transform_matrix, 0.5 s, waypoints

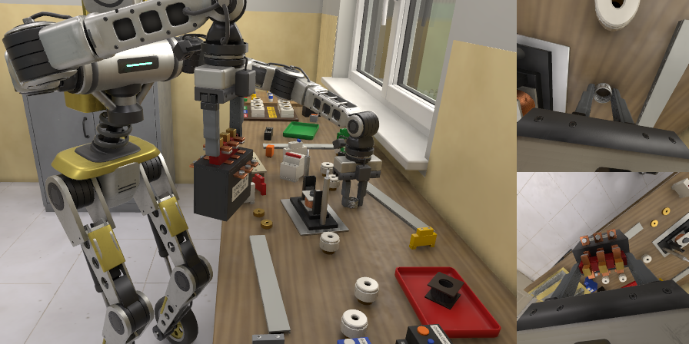R 542 -160 287, 0 0 -100, -31 95 0, 80. L 578 293 15, 0 0 -100, 63 78 0, 30. Base. Camera 976 -629 502, -56 73 -39, 78 62 3
right matrix: -0.950 -0.311 -0.001 0.542 -0.311 0.950 0.001 -0.160 0.001 0.001 -1.000 0.287; gripper: 0.080
left matrix: -0.777 0.629 0.000 0.578 0.629 0.777 0.000 0.293 0.000 0.000 -1.000 0.015; gripper: 0.030
base: 0.000 0.000 0.000

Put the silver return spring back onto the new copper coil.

right matrix: -0.950 -0.311 0.000 0.542 -0.311 0.950 0.002 -0.159 0.000 0.002 -1.000 0.289; gripper: 0.070
left matrix: -0.777 0.630 0.001 0.573 0.630 0.777 -0.001 0.281 -0.001 0.000 -1.000 0.092; gripper: 0.026
